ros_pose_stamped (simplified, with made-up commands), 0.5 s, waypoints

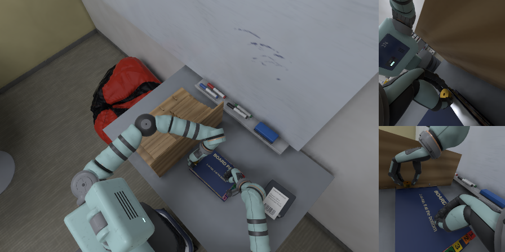R 551 -74 816, -32 38 -87, 76 64 1, 0, tips 13 35 104, 18 43 105, 4 38 102. L 504 79 827, -4 1 -100, 98 -17 -4, 19, tips 13 -23 104, 20 -54 105, 6 -56 105. Base. Camera 307 -203 1872, 26 37 -89, 72 -69 -8
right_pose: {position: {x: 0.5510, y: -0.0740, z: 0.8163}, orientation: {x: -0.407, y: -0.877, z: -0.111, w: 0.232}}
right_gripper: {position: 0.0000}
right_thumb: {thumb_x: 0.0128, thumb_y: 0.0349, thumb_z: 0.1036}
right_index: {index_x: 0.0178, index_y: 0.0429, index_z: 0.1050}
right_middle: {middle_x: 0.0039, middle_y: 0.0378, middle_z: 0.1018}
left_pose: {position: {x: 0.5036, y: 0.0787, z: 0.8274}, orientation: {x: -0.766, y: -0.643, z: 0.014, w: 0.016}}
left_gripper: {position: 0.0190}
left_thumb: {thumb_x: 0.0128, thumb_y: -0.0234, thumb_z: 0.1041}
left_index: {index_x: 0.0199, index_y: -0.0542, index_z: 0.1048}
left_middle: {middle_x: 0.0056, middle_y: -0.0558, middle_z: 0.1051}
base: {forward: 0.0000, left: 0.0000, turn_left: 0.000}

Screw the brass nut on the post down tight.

right_pose: {position: {x: 0.5500, y: -0.0766, z: 0.8081}, orientation: {x: -0.407, y: -0.876, z: -0.108, w: 0.234}}
right_thumb: {thumb_x: 0.0128, thumb_y: 0.0378, thumb_z: 0.1026}
right_index: {index_x: 0.0174, index_y: 0.0401, index_z: 0.1040}
right_middle: {middle_x: 0.0033, middle_y: 0.0406, middle_z: 0.1046}
left_pose: {position: {x: 0.5041, y: 0.0779, z: 0.8268}, orientation: {x: -0.966, y: -0.258, z: 0.006, w: 0.023}}
left_gripper: {position: 0.0028}
left_thumb: {thumb_x: 0.0132, thumb_y: -0.0372, thumb_z: 0.1001}
left_index: {index_x: 0.0189, index_y: -0.0490, index_z: 0.1037}
left_middle: {middle_x: 0.0054, middle_y: -0.0488, middle_z: 0.1030}
base: {forward: 0.0000, left: 0.0002, turn_left: 0.000}
